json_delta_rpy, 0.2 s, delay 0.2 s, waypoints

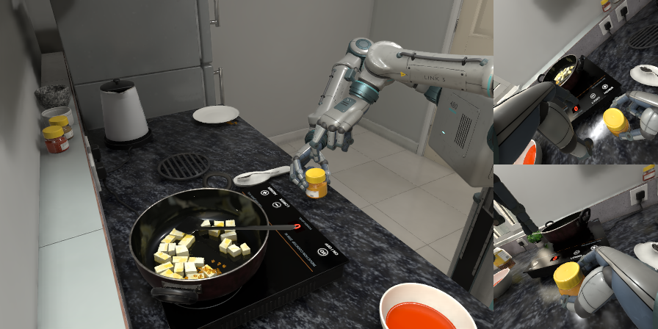R 538 111 79, -24 84 -48, 97 26 -3, 46, tips 18 15 123, 23 76 123, 5 77 123, -8 29 64, -17 31 56. L 520 160 199, 1 0 -100, -90 -43 -1, 72, tips 15 -4 122, 24 -91 122, 6 -91 123, -9 -31 79, -18 -32 70. Camera 720 883 592, 0 -86 -50, -100 2 -3

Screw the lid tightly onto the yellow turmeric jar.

{"right": {"position": {"x": 0.1, "y": -0.7, "z": 0.5}, "grip": 0.34, "thumb": {"thumb_x": 4.4, "thumb_y": 46.8, "thumb_z": -21.0}, "index": {"index_x": -2.6, "index_y": -27.4, "index_z": -6.2}, "middle": {"middle_x": 0.6, "middle_y": -26.9, "middle_z": -9.8}, "ring": {"ring_x": 0.3, "ring_y": -0.6, "ring_z": -0.7}, "little": {"little_x": 0.3, "little_y": 0.0, "little_z": 0.3}}, "left": {"position": {"x": -2.6, "y": 10.1, "z": 11.0}, "rotation": {"roll": 0.2, "pitch": 0.1, "yaw": 0.1}, "thumb": {"thumb_x": -0.1, "thumb_y": 0.1, "thumb_z": 0.0}, "index": {"index_x": -0.4, "index_y": 0.1, "index_z": -0.1}, "middle": {"middle_x": -0.1, "middle_y": 0.2, "middle_z": 0.0}, "ring": {"ring_x": -0.1, "ring_y": 0.1, "ring_z": -0.5}, "little": {"little_x": 0.4, "little_y": -0.1, "little_z": 0.5}}}
